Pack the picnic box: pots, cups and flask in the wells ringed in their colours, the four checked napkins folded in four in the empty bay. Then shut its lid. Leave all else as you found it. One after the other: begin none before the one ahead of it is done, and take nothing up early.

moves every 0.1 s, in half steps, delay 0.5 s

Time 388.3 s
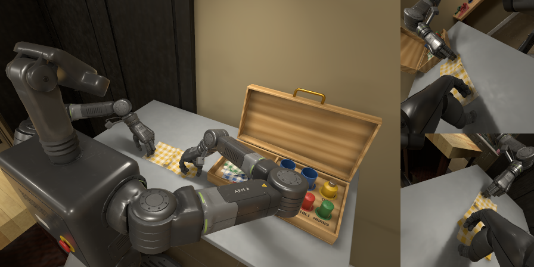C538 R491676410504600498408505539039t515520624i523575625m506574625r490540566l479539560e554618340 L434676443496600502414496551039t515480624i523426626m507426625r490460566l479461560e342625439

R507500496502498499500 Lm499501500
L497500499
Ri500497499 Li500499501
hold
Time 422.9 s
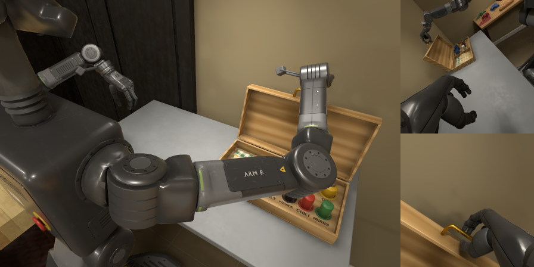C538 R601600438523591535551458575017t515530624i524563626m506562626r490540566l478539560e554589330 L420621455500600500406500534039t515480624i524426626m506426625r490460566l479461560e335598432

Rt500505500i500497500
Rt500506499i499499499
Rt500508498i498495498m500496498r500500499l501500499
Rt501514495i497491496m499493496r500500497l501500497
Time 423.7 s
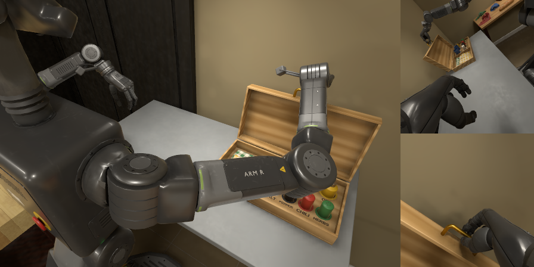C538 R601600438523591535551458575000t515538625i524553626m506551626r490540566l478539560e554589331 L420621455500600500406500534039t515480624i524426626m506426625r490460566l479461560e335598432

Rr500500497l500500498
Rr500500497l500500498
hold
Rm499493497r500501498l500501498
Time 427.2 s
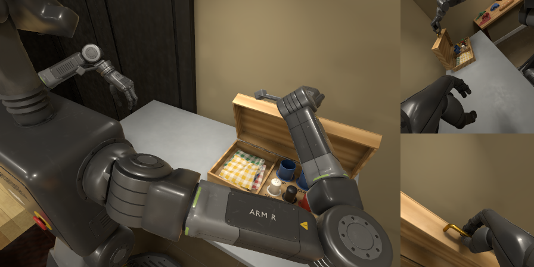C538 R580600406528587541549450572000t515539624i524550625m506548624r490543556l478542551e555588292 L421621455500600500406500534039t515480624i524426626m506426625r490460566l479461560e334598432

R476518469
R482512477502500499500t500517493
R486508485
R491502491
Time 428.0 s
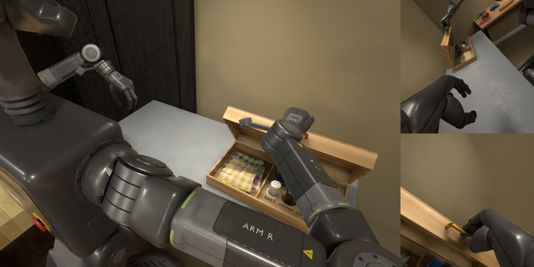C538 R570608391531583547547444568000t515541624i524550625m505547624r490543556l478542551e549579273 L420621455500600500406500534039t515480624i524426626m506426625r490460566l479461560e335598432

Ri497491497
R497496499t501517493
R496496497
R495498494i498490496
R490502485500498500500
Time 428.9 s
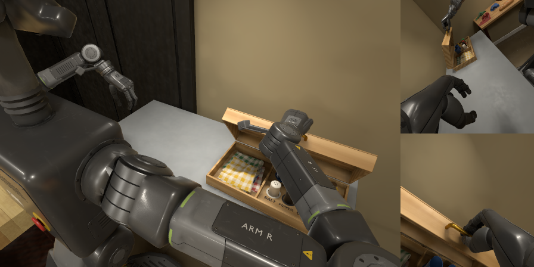C538 R569608390531583546546444569000t514541624i523551626m505547624r490543556l478542551e548578271 L420621455500600500406500534039t515480624i524426626m506426625r490460566l479461560e335598432

R474526461505500496500
R474530461505500496500
R475532463505500497500
R476534465505500497500
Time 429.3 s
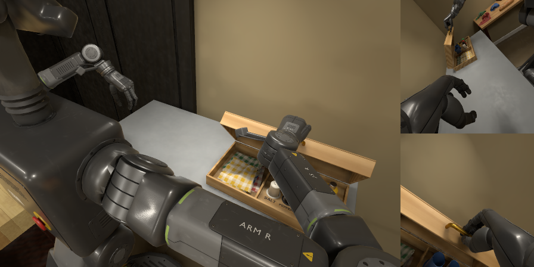C538 R567611385531582548545443568000t515541624i524550626m505546624r490543556l478542551e546574268 L420621455500600500406500534039t515480624i524426626m506426625r490460566l479461560e335598432

R477536467505500496500
R480538468505500496500
R481538469506500495500
R481540469506500495500
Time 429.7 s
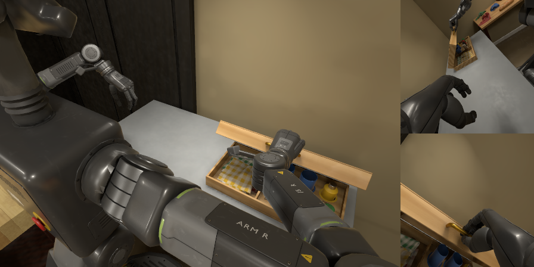C538 R562618378534579551544439566000t515541624i524550626m505546624r490543556l478542551e543569263 L420621455500600500406500534039t515480624i524426626m506426625r490460566l479461560e335598432

R482542471505500497500
R482544473505500497500
R483544475506500495500
R484546477506500495500
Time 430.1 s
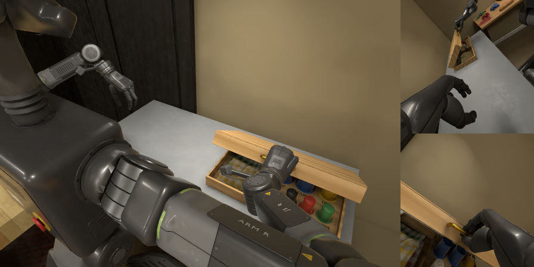C538 R558626372536576554542435563000t515541624i524550625m505546624r490543556l478542551e542568262 L420621455500600500406500534039t515480624i524426626m506426625r490460566l479461560e335598432

R485548478505500496500
R486548480505500496500
R487550482506500495500
R489550486506500495500
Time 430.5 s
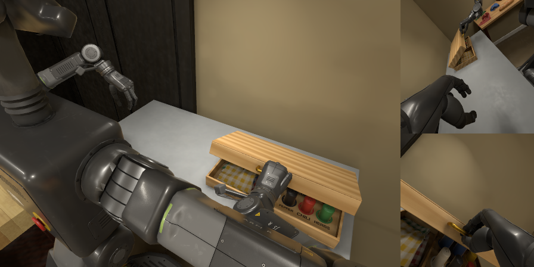C538 R555635367538572558540431560000t515541624i524550625m505546624r490543556l478542551e543570263 L420621455500600500406500534039t515480624i524426626m506426625r490460566l479461560e335598432

R491550486506500495500
R492544488505500497500
R493538490505500497500
R495528494503500496500
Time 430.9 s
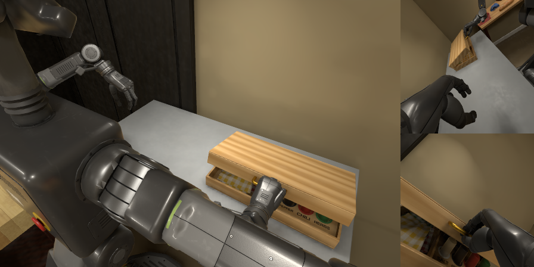C538 R553645363540568561538427557000t515541624i524550625m505546624r490543556l478542551e545576266 L420621455500600500406500534039t515480624i524426626m506426625r490460566l479461560e335598432

R496520495501500497500i497491496
R496514495
R496510497502500499500
R496508497
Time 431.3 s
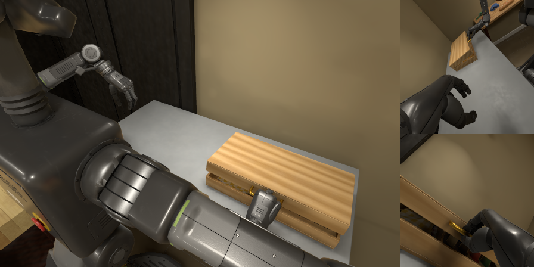C538 R551655361542564564536423553000t515541624i524550625m505546624r490543556l478542551e547585270 L420621455500600500406500534039t515480624i524426626m506426625r490460566l479461560e335598432

R496508497
R496506497499500498500
hold
hold
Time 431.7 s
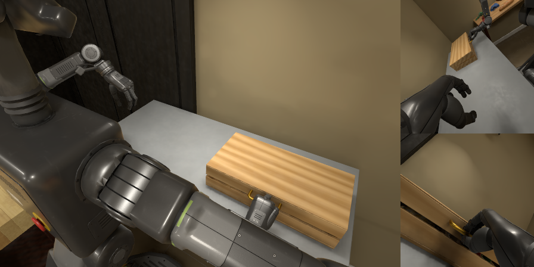C538 R551659361543562565534422552000t515541624i523549625m505546624r490543556l478542551e547590272 L420621455500600500406500534039t515480624i524426626m506426625r490460566l479461560e335598432

Rt500517493
hold
R499502498t500514495i498493497m500495497
R498500496t500505498i499497499m500498499
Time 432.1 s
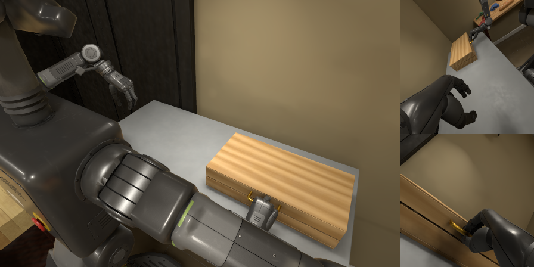C538 R551661361543561566534421551000t515541624i523549625m505546624r490543556l478542551e547592273 L420621455500600500406500534039t515480624i524426626m506426625r490460566l479461560e335598432

R498496496t500499500i500501500m500501500
R498492496t500499500i500501500
R497492495t500499500i500502500m500502500
R498494496t500499500i500502500m500503500
Rt500496499i501508501m500507500r500500501l500500501
Rt500489499i500512500m500517501r500499504l500498504
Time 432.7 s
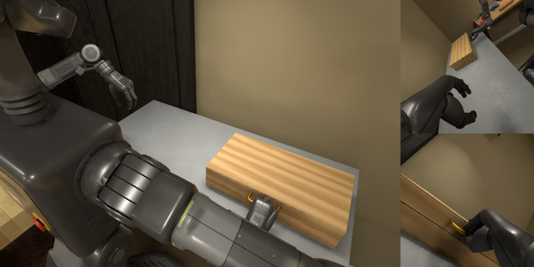C538 R551662361543562566534421551000t515540624i524550625m505546624r490543556l478542551e547592273 L420621455500600500406500534039t515480624i524426626m506426625r490460566l479461560e335598432

Rt500487499i500512500m501518501r500497505l500499503
Rt500491500m501511501r500498506l501498505
Rt500499501m501503500r500499503l500500503
Rt500503501m501499500r500500502l500500503
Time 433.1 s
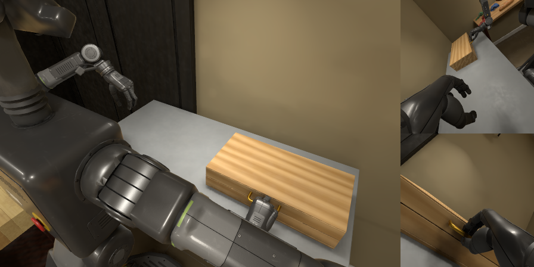C538 R551661360543562566534421552000t515536624i524552625m505550624r490543556l478542551e547591273 L420621455500600500406500534039t515480624i524426626m506426625r490460566l479461560e335598432

Rr500500502l500500502
hold
Rr500500502l500500501
Rr500500502l500500501
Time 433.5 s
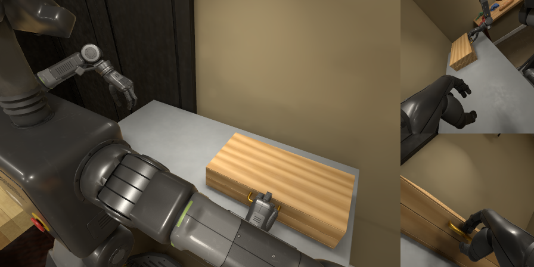C538 R551661360543562566534421552026t515524624i524565625m505567625r490540562l478540555e547591273 L420621454500600500406500534039t515480624i524426626m506426625r490460566l479461560e335598432

R499500503
R500504504l501499501
Rl501499501
hold
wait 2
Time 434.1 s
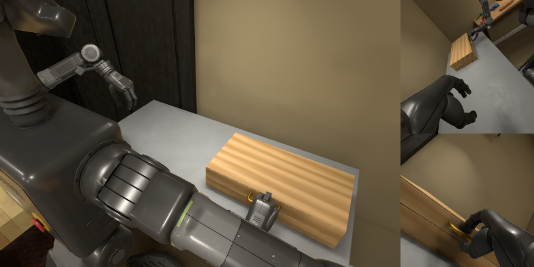C538 R551661360543562566534421552023t515528625i524565625m506566625r490540565l478540558e547591273 L420621454500600500406500534039t515480624i524426626m506426625r490460566l479461560e335598432

R498496496
R494492492
R492488488
R491486486
R491484486
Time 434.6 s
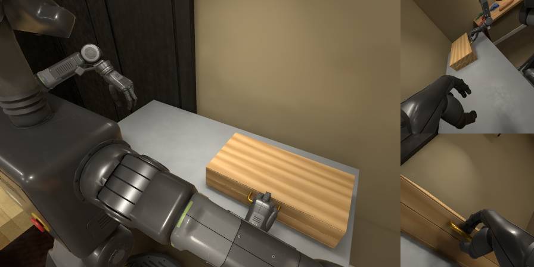C538 R550661360544561566534421551023t515528625i524565625m506566625r490540566l479539560e547592273 L420621454500600500406500534039t515480624i524426626m506426625r490460566l479461560e335598432

R489482486
R486474480
R484472477
R490480485
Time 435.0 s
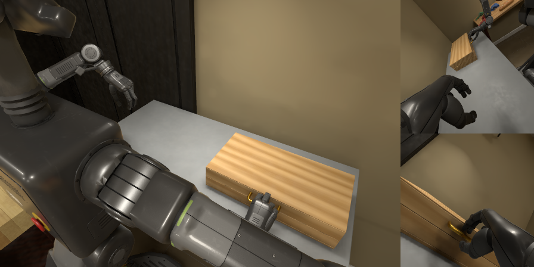C538 R549659358543562566534421552023t515528625i524565625m506566625r490540566l479539560e547590272 L420621455500600500406500534039t515480624i524426626m506426625r490460566l479461560e335598432

R496492495
hold
hold
R494484492t500498500i500503500m500503500
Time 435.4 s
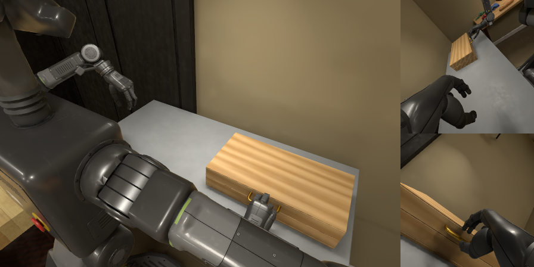C538 R547655355544562566534421552023t515528625i524565625m506566625r490540566l479539560e547586270 L420621455500600500406500534039t515480624i524426626m506426625r490460566l479461560e335598432

R487470482t500492500i500509500m500508500
R484462477t500487500i500514500m500513500
R484462477t500483500i500516500m500516500
R484462477t500482500i500517500m500517500
R486464480t500482500i500517500m500518500
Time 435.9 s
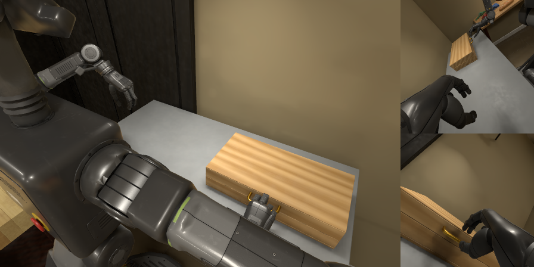C538 R546654353543562566534421552023t515528625i524565625m506566625r490540566l479539560e546584269 L420621454500600500406500534039t515480624i524426626m506426625r490460566l479461560e335598432

R490472485t501484500i500518500m500518500
R493480490t500484498i500515499m500516500
R496490495
R499496498i500504499m500505500
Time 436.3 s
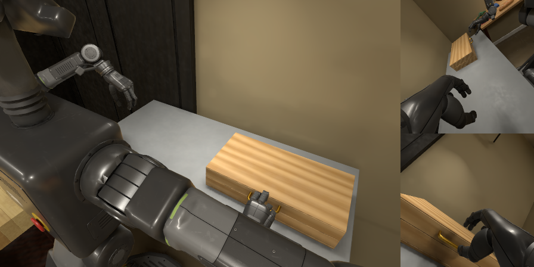C538 R543647349544562566534421552048t515516625i524579626m506579625r490540566l479539560e545577266 L420621454500600500406500534039t515480624i524426626m506426625r490460566l479461560e335598432

hold
hold
hold
hold
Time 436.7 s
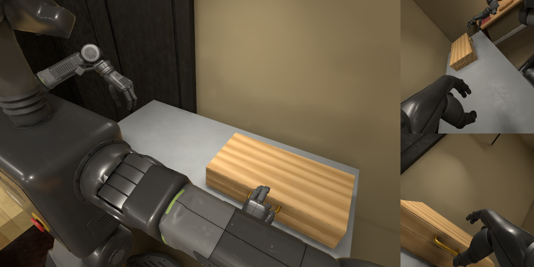C538 R540641345543562566534421552093t515494625i524602625m506601626r490540566l479539560e544570264 L420621454500600500406500534039t515480624i524426626m506426625r490460566l479461560e335598432

hold
hold
hold
hold
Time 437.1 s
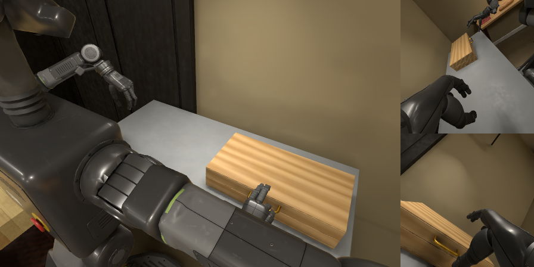C538 R540640345543562566534421552096t515488623i524606624m506606626r490540566l479539560e544570264 L420621454500600500406500534039t515480624i524426626m506426625r490460566l479461560e335598432

hold
hold
hold
hold
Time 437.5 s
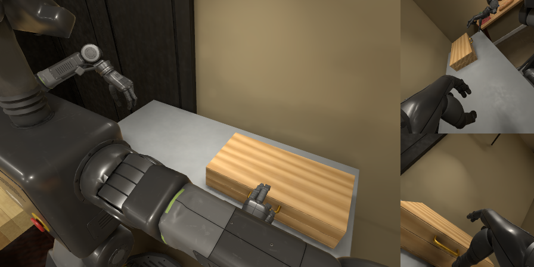C538 R540640345543562566534421552096t515488623i524606624m506606626r490540566l479539560e544570264 L420621454500600500406500534039t515480624i524426626m506426625r490460566l479461560e335598432

hold
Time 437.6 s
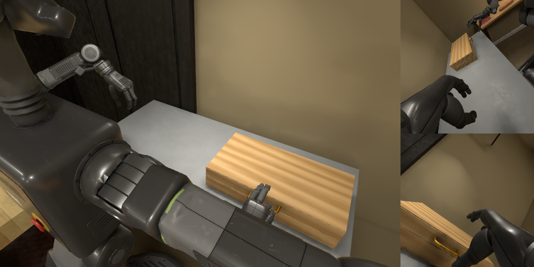C538 R540640345543562566534421552096t515488623i524606624m506606626r490540566l479539560e544570264 L420621454500600500406500534039t515480624i524426626m506426625r490460566l479461560e335598432

hold
hold
hold
hold
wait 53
done
